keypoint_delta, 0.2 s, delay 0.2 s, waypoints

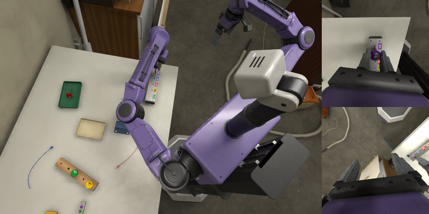R 331 680 638, 0 100 0, -75 0 -66, 94. L 35 844 575, 0 100 0, 94 0 -34, 29. Base. Camera 949, 7 92 38, 100 -7 0

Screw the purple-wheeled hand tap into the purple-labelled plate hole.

R499501499 L500499499485500491514500511 B499500500
